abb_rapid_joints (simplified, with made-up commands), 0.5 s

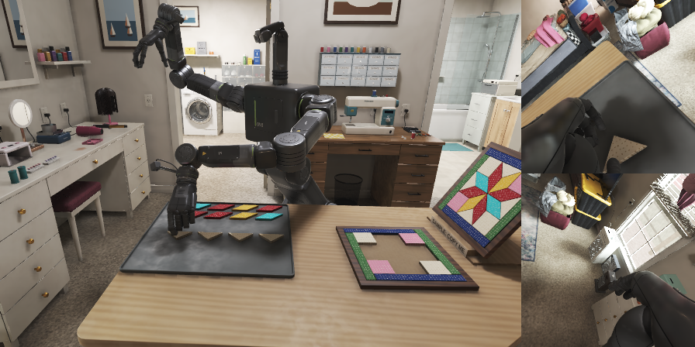R joints 133 69 -68 97 95 -115 29, 344 -394 474, 0 0 -100, 100 0 0, 96, tips 15 -12 123, 21 106 124, 4 106 125, -13 107 122, -28 104 102. L joints 78 18 -85 73 40 -89 95, 613 126 27, 0 0 -100, -77 -63 0, 26, tips 17 -18 107, 16 -75 107, 6 -43 75, -9 -40 66, -21 -39 60. Torso joints 293. Base. Camera 1059 851 514, -69 -63 -35, -67 74 1
T_ROB_R: MoveAbsJ [132.9,69.0,-67.6,96.7,94.7,-115.4,29.0], v10, fine, tool0;
T_ROB_R: g_MoveTo 96.0;
T_ROB_R: Set_thumb [14.9,-12.0,123.1];
T_ROB_R: Set_index [21.1,105.6,124.2];
T_ROB_R: Set_middle [3.9,106.3,125.3];
T_ROB_R: Set_ring [-12.5,106.7,121.6];
T_ROB_R: Set_little [-28.2,104.4,102.2];
T_ROB_L: MoveAbsJ [78.1,18.3,-85.1,72.9,40.2,-89.1,95.4], v10, fine, tool0;
T_ROB_L: g_MoveTo 26.0;
T_ROB_L: Set_thumb [16.7,-18.1,106.8];
T_ROB_L: Set_index [16.3,-74.9,107.5];
T_ROB_L: Set_middle [5.9,-43.3,74.6];
T_ROB_L: Set_ring [-9.5,-40.2,66.2];
T_ROB_L: Set_little [-21.3,-39.3,59.9];
Set_torso [293.2];
Set_base [0.0,0.0,0.0];

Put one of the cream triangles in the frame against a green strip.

T_ROB_L: MoveAbsJ [76.5,16.7,-85.9,70.2,38.6,-87.1,95.3], v50, fine, tool0;
T_ROB_L: g_MoveTo 25.9;
T_ROB_L: Set_thumb [15.9,-18.6,106.7];
T_ROB_L: Set_index [16.3,-75.3,107.4];
T_ROB_L: Set_middle [5.7,-43.3,74.3];
T_ROB_L: Set_ring [-9.6,-39.8,65.7];
T_ROB_L: Set_little [-20.8,-39.3,59.4];
Set_base [-0.1,0.1,0.0];
